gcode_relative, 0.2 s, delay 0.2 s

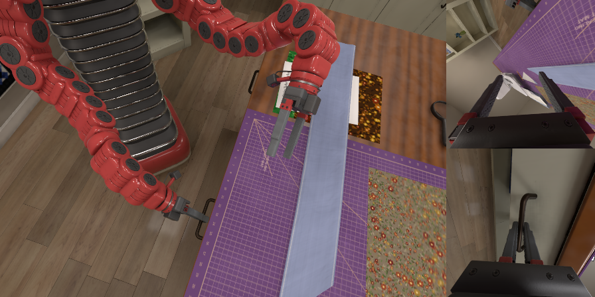R 754 56 47, 55 55 -63, 44 45 78, 11. L 741 246 356, 59 -60 -54, 5 69 -72, 80. Camera 867 -2 848, -35 25 -90, 46 89 7

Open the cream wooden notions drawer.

T1 G91 G1 X-24.2 Y-25.3 Z0.3 A0.0 B0.0 C0.0 S0.0
T2 G91 G1 X-0.4 Y-1.1 Z0.1
